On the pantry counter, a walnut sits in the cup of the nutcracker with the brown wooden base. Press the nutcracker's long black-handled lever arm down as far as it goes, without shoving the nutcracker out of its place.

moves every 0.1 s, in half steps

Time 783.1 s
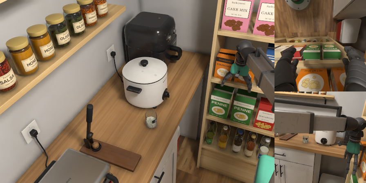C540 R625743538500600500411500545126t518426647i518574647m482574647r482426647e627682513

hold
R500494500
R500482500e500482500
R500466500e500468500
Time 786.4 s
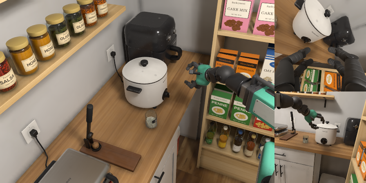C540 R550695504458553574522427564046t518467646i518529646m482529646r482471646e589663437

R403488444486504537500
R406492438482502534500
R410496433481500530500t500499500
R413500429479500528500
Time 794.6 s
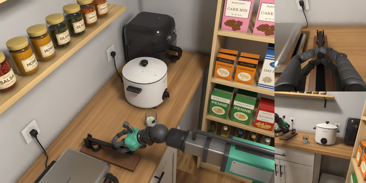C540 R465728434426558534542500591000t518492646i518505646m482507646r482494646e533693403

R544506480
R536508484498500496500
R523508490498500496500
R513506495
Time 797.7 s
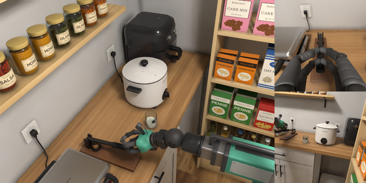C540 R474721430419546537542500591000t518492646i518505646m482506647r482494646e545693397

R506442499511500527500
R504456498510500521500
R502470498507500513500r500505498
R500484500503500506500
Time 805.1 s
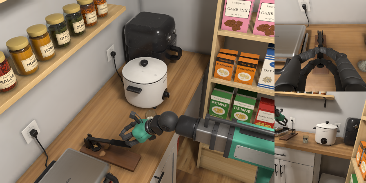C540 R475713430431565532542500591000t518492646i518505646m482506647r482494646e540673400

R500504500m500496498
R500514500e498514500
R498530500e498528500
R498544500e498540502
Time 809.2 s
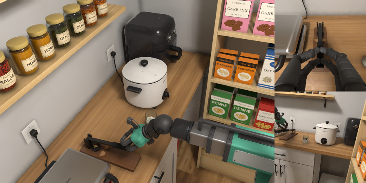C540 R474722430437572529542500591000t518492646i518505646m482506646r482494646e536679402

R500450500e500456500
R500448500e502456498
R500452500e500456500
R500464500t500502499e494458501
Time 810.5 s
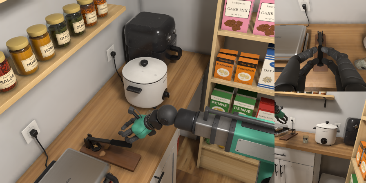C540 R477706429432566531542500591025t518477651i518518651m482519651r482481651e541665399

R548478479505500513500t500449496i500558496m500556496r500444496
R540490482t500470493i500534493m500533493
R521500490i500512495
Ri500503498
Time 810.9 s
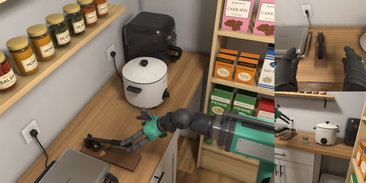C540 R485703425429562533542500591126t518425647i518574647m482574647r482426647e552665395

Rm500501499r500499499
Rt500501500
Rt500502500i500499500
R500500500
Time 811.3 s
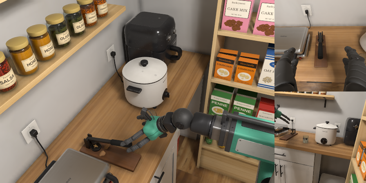C540 R485703425429562533542500591126t518425646i518575647m482574647r482426646e551665395

hold
hold
hold
hold
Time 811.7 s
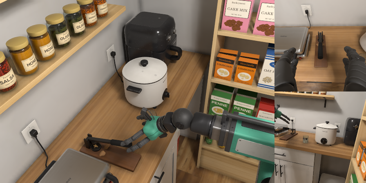C540 R485703425429562533542500591126t518426646i518574647m482574647r482426646e551665395

hold
hold
hold
hold
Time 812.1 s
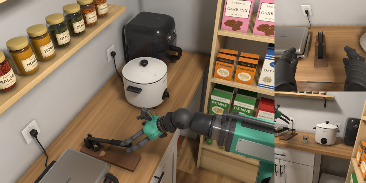C540 R485703425429562533542500591126t518426646i518574647m482574647r482426646e551665395

done
